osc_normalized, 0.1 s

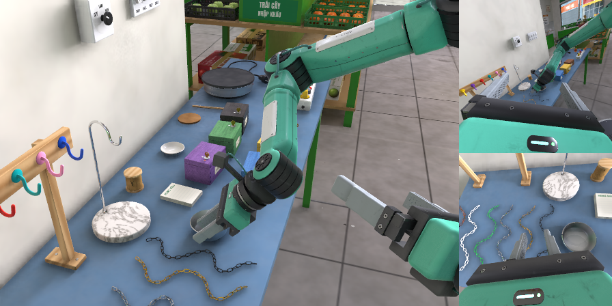R 650 -308 106, 59 -39 -71, -55 -84 1, 36. L 582 53 407, -5 -99 -9, -90 9 -42, 110. Camera 907 311 689, -39 -76 -51, -89 46 0

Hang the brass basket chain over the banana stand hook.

[0.026, 0.026, -0.056, -0.007, -0.007, -0.017, 0.34, 0.000, 0.000, 0.000, 0.000, 0.000, 0.000, -1.00]
